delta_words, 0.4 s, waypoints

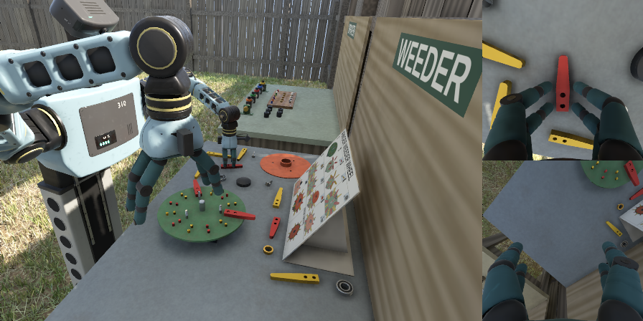R -94 260 376, 0 100 0, 81 0 59, 112, tips 19 -66 131, 19 66 131, -19 66 131, -19 -66 131. L -35 592 1121, 0 100 0, 11 0 -99, 29, tips 19 23 131, 19 -22 131, -19 -22 131, -19 22 131. Base. Camera 619, 1 46 89, 100 -3 0

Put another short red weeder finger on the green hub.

R right 0r500500500 L down 11 tipaway 0 close 12t500495500i500506500m500507500r500494500 B500500500
